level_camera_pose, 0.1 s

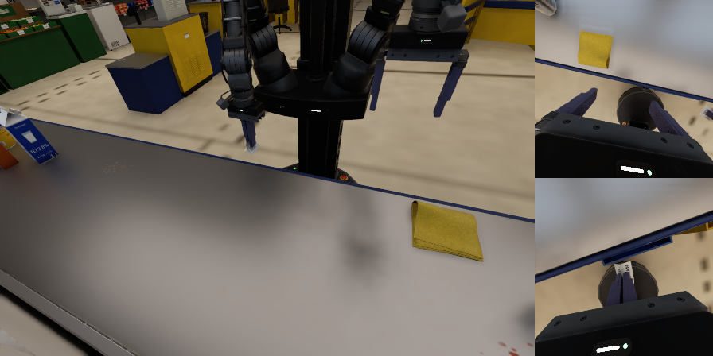R -102 467 704, 0 100 -1, -87 1 50, 2. L 263 261 479, 0 100 0, -92 0 40, 110. Camera 1329, -7 67 74, 100 10 0
R474617426500600499413501550002 L566565370500600500408500540110

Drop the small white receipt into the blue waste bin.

R475625431498600496409500541005
